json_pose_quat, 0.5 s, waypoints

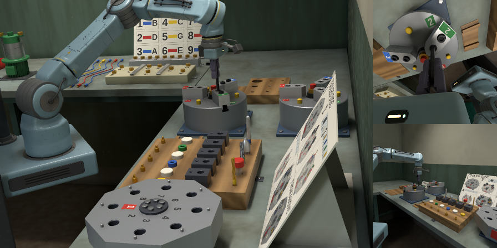R 575 -194 182, 0 -1 -100, -77 -64 0, 7. Base. Camera -163 -1643 622, 37 86 -35, 90 -42 -9
{"arm": {"position": [0.575, -0.194, 0.182], "rotation": [0.005, 0.905, -0.426, 0.005], "gripper": 0.007}, "base": [0.000, 0.000, 0.000]}

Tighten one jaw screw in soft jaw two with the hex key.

{"arm": {"position": [0.577, -0.192, 0.181], "rotation": [0.006, 0.829, -0.559, 0.005], "gripper": 0.000}}
